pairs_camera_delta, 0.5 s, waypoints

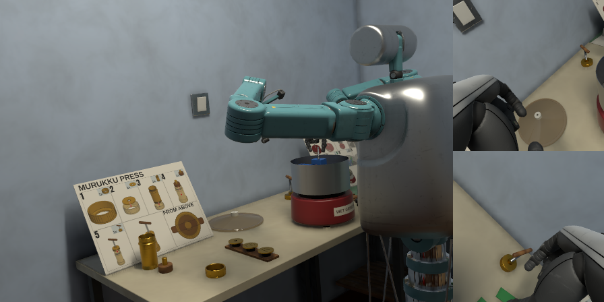R 369 -9 1890, 10 99 13, -69 -3 73, 30, tips 15 16 125, 15 77 126, 6 44 74. L 112 -25 1529, 33 91 25, 44 8 -89, 25, tips 16 -19 106, 16 -75 108, 6 -43 74. Base. Camera 528, -10 -99 -14

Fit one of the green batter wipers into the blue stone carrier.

R: position x=+54 y=+112 z=+165 rotation rx=+0.0 ry=-1.8 rz=+0.0 grip=+1 thumb thumb_x=+0 thumb_y=+0 thumb_z=+0 index index_x=+0 index_y=+0 index_z=+0 middle middle_x=+1 middle_y=+0 middle_z=+0 | L: position x=+0 y=+0 z=+0 grip=+1 thumb thumb_x=+0 thumb_y=+0 thumb_z=+0 index index_x=+0 index_y=+0 index_z=+0 middle middle_x=+0 middle_y=+0 middle_z=+0 | base forward=+0 left=+0 turn_left=+0.0
